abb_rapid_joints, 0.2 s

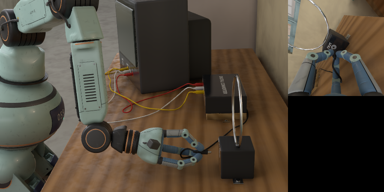R joints 50 60 100 126 74 16, 508 -375 55, 98 2 -22, -22 0 -98, 6, tips 0 -15 146, 6 5 146, -8 5 145. Torso joints 252. Base. Camera 480 -1315 569, -9 93 -35, 100 8 -6
MoveAbsJ [49.6,60.0,99.7,126.4,73.9,16.4], vmax, fine, tool0;
g_MoveTo 5.6;
Set_thumb [0.0,-15.2,146.4];
Set_index [5.7,4.5,145.6];
Set_middle [-8.3,5.4,145.4];
Set_torso [252.3];
Set_base [0.0,0.0,0.0];

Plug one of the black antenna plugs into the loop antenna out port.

MoveAbsJ [48.7,60.5,98.6,127.2,73.2,16.7], vmax, fine, tool0;
g_MoveTo 0.0;
Set_thumb [0.0,-3.5,140.8];
Set_index [-7.9,-4.6,136.3];
Set_middle [5.1,-3.2,137.1];
Set_base [-0.1,-0.1,0.0];
